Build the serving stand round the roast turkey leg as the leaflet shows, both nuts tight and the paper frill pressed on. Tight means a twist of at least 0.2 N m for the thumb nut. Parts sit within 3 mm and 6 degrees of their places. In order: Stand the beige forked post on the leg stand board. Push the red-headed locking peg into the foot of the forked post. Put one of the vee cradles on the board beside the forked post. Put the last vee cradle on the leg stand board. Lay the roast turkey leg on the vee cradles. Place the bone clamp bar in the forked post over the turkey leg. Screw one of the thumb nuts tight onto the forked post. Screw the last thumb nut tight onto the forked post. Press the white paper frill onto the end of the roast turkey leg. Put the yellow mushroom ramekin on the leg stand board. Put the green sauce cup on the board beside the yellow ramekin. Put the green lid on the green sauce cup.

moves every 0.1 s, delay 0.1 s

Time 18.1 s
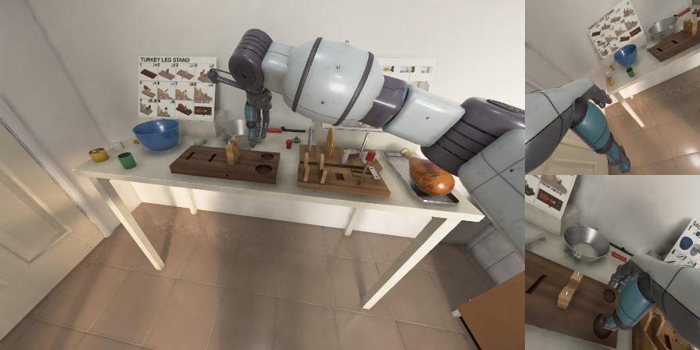C537 R496560388495600499531503595056t522519653i534595655m509595655e595531319 L326537301500600500500500400119t521514652i530370654m506370654e329569205 E500536

R568491476501511501500t500509500i500495500m500495500e555499470
R569491476501512502500t500500499m500498500e554501467
R569490477501512502500t500504499i499494499m500494499e554492462
R569490477501511501500t499502500i500498500m500498500e552484458
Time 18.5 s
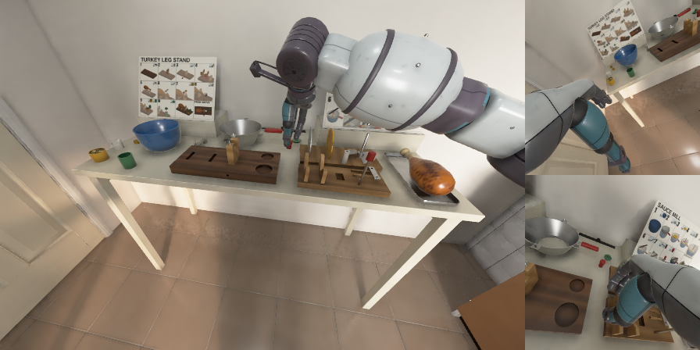C537 R523556379492600503545501589039t522528653i534587655m509588655e618532307 L326537301500600500500500400119t521514652i530370654m506370654e330569205 E500536

R569489476501511501500t500502500i500499500m500499500e550487455
R568490476501511502500t500508499i500496499m499496499e547498454
R568490476501511502500t500501500i499500500m499500500e543502453
R568490477501511502500t500503500i500499500m500499500e540501451
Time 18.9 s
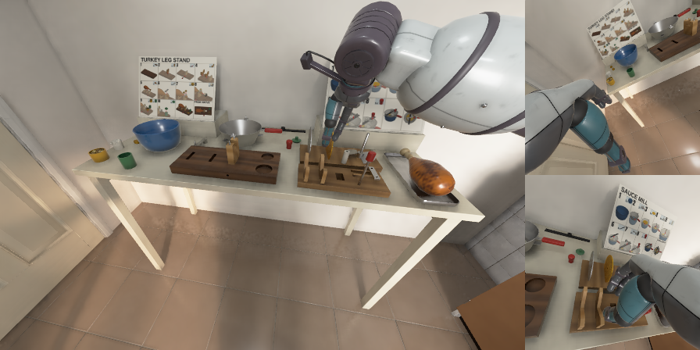C537 R551552369490599507558500581033t522531653i534584654m509584654e639528290 L326537301500600500500500400119t521514652i530370654m506370654e330569206 E500536

R565491478501511501500t500497501i500502501m500502501e535502453
R546500484501508501500e524505465
R523507492500504500500t500498500e512503481
R507509498e504501493
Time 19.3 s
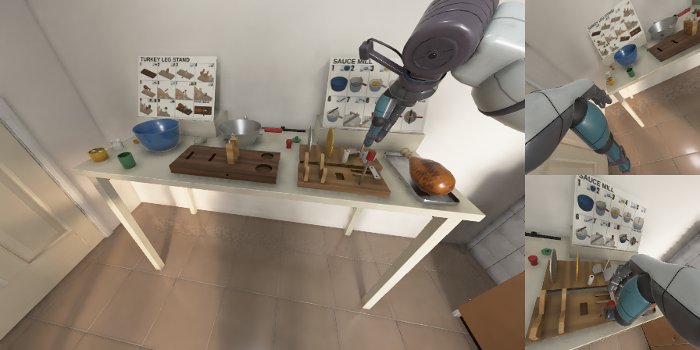C537 R575548361488599511569500572033t522531653i533585655m509585655e653529271 L325537301500600500500500400119t521514652i530370654m506370654e329569206 E500536

R502506500
R501503500
R501500500500501500500
hold
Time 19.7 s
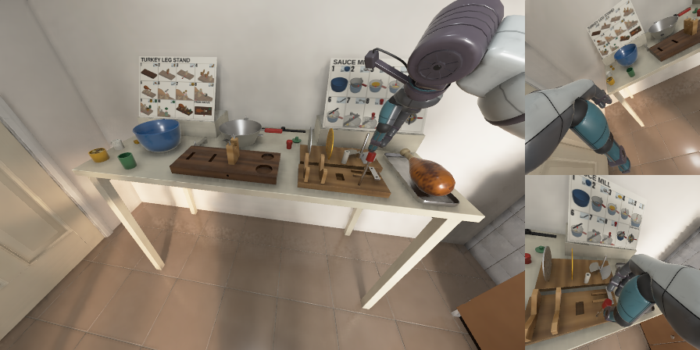C537 R577552360489599511570500572034t521531653i533585655m509585655e654530269 L326538301500600500500500400119t521514652i530370654m506370654e330569205 E500537

R500500500
hold
hold
R500508502
R500515504
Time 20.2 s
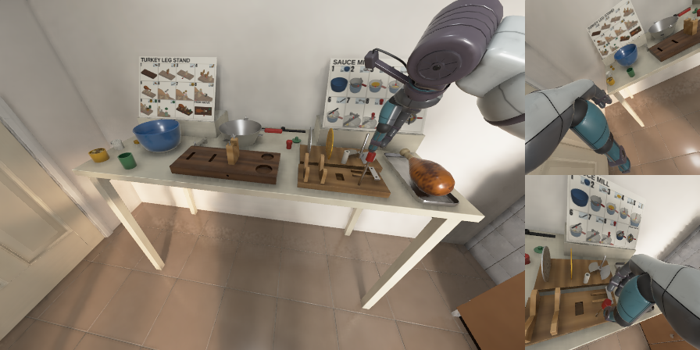C537 R577552361489599511571500571034t521531653i533585655m509585655e654530269 L326538301500600500500500400119t521514652i530370654m506370654e330569205 E500536

R500520504
R500519502
R500515500
R500510500
